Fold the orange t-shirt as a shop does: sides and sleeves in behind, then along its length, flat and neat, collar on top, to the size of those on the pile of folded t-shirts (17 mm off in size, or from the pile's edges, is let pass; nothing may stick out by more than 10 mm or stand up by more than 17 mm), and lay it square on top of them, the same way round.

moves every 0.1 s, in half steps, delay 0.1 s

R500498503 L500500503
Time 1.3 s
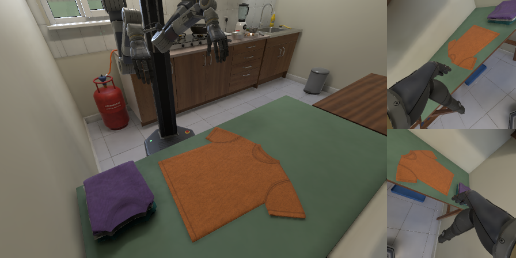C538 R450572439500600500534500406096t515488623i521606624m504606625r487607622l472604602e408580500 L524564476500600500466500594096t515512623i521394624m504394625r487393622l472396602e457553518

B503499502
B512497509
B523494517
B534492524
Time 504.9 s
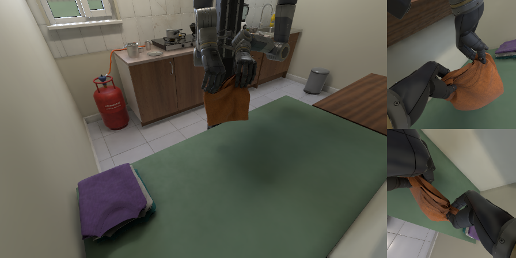C538 R515575409480598506544514411000t520545621i518561626m504557625r487551622l472554609e508567488 L544575419490587451499549587000t516457623i524443626m505443626r488450622l472448609e612567507

R499500501 B496452518
Rl500499500 B496448520
Rm501488494r500499500 B496444522
B495440523
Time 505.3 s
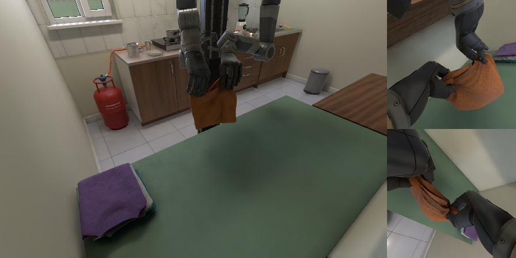C538 R501575403479598504549514414000t520545622i518561626m504557625r487551622l472553610e490567482 L529575414493587451494549587000t516457623i524443626m505443626r488450622l472448609e592567507

B495438524
B495437525
B495437525
B495437525
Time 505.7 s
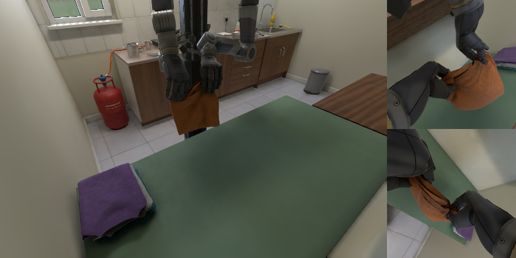C538 R483575394479598503555514418000t520545622i518561626m504557626r487551622l472553609e466567471 L509575407497587450488549586000t516457623i524443626m505443626r488450622l472448609e566567504

B496438524
B496439524
B495442523
B495446521
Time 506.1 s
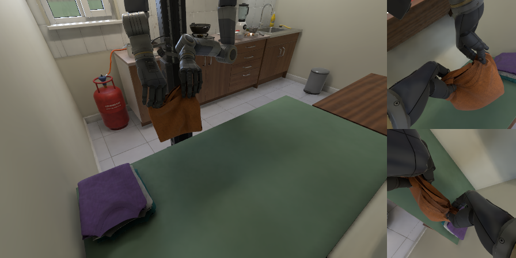C538 R465575383479598501561514422000t520545622i518561626m504557625r487551622l472553609e443567459 L491575398500587450482549585000t515457623i524443626m505442626r488450622l472448609e540567499

B496450519
L503498505 B496455517
B497461516
B497467513
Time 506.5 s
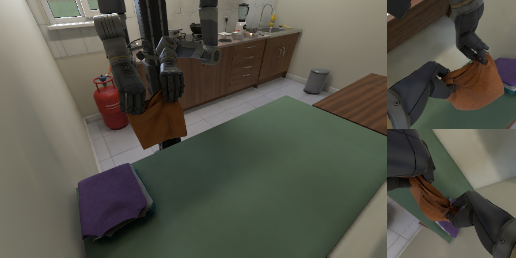C538 R451575373479598500566514426000t520545622i518561626m505557625r487551622l472553609e424567448 L476575390503587450477549584000t515457623i524443626m505442627r488450622l472448609e519567494

B498473510
B498480508
B499487506
hold
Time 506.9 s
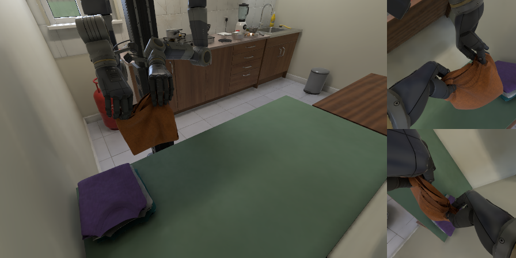C538 R444575367479598500568514428000t520545622i518561626m505557625r487551622l472553609e415567441 L468575384505587450474549583000t515457623i524443626m505442627r488450622l472448609e508567491

hold
hold
hold
hold
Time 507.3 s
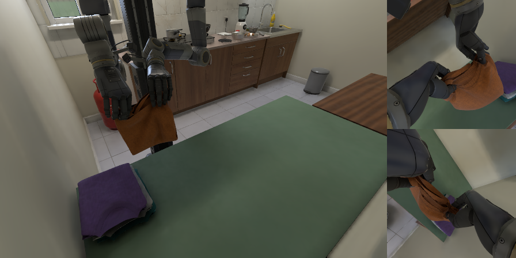C538 R444575367479598499569514429000t520545622i518561626m505557625r487551622l472553609e414567440 L468575384505587450473549583000t515457623i524443626m505442627r488450622l472448609e507567490

hold
hold
hold
hold
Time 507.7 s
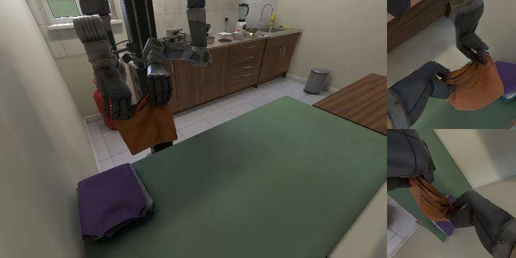C538 R444575367479598499569514429000t520545622i518561626m505557625r487551622l472553609e414567440 L468575384505587450473549583000t515457623i524443626m505442627r488450622l472448609e507567490

hold
hold
hold
hold
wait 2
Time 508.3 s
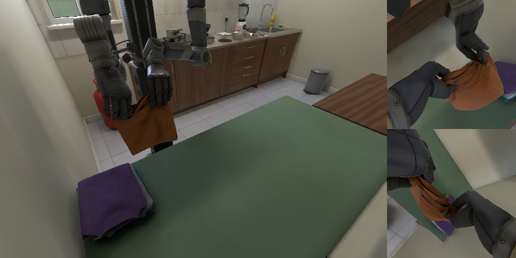C538 R444575367479598499569514429000t520545622i518561626m505557625r487551622l472553609e414567440 L468575384505587450473549583000t515457623i524443626m505442627r488450622l472448609e507567490

hold
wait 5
B499497500
B495487500
B490473500
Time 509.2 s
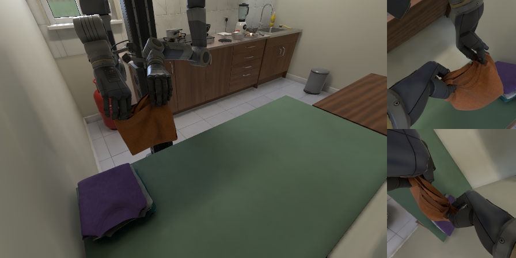C538 R443575367479598499569514429000t520545622i518561626m505557625r487551622l472553609e413567440 L467575384505587450473549583000t515457623i524443626m505442627r488450622l472448609e507567490

B486461500
B483452501
B482448501
L497500500 B482449500
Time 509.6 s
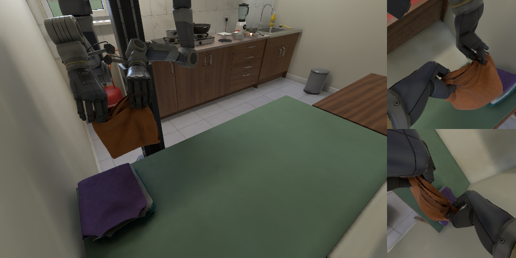C538 R424575363479598499569514429000t520545622i518561626m505557625r487551622l472553609e397567437 L448575380505587450473549583000t515457623i524443626m505442627r488450622l472448609e490567486

B484455500
B487465501
B491477501
B496490500
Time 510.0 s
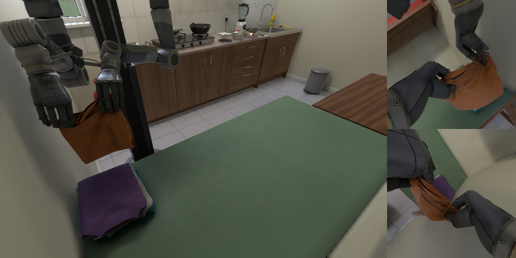C538 R404575358479598499569514429000t520545622i518561626m505557625r487551622l472553609e376567431 L428575375506587451473549583000t515457623i524443626m505442627r488450622l472448609e470567482

hold
hold
hold
hold
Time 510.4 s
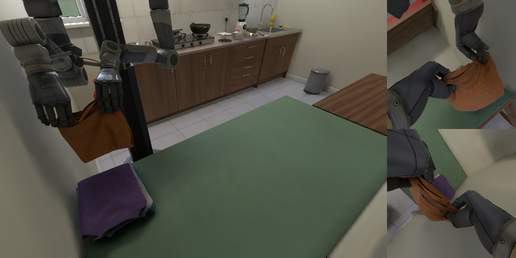C538 R405575358479598499569514429000t520545622i518561626m505557625r487551622l472553609e374567431 L429575375505587450473549583000t515457623i524443626m505442627r488450622l472448609e467567481

hold
hold
hold
hold
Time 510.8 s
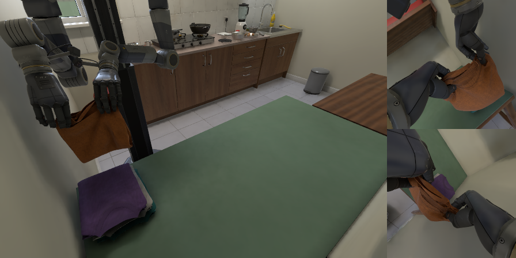C538 R404575358479598499569514429000t520545622i518561626m505557625r487551622l472553609e374567431 L427575375505587450473549583000t515457623i524443626m505442627r488450622l472448609e467567481

hold
hold
hold
L497498503
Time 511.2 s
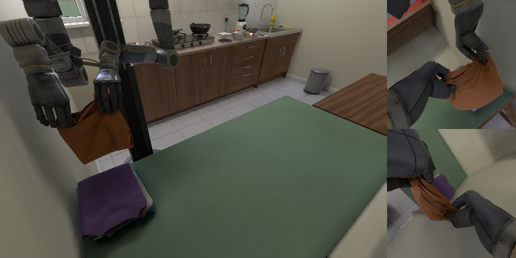C538 R404575358479598499569514429000t520545622i518561626m505557625r487551622l472553609e374567431 L428575375505587450473549583000t515457623i524443626m505442627r488450622l472448609e467567481

hold
hold
hold
hold
hold
